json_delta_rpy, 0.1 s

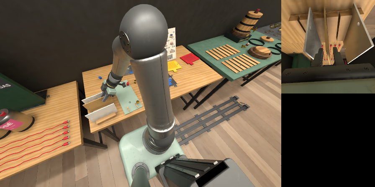R 403 217 128, -5 64 -77, -100 -7 0, 26. Base. Camera -3 121 676, 51 -23 -83, -41 -91 0

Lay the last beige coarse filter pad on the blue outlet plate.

{"arm": {"grip": 0.19}}
